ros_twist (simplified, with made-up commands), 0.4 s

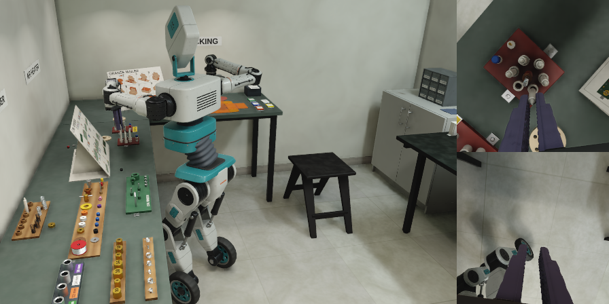R 242 -497 182, -6 6 -100, -70 -71 0, 19. L 558 3 91, -8 -1 -100, -10 99 0, 10. Base. Camera -1164 1577 899, 48 -78 -39, -85 -53 1

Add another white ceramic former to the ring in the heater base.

right_twist: {linear: {x: 0.000, y: 0.000, z: 0.000}, angular: {x: 0.00, y: 0.00, z: 0.00}}
right_gripper: {position: 0.019}
left_twist: {linear: {x: 0.001, y: 0.001, z: -0.015}, angular: {x: 0.00, y: 0.00, z: 0.00}}
left_gripper: {position: 0.009}
cmd_vel: {linear: {x: 0.000, y: 0.000}, angular: {z: 0.000}}
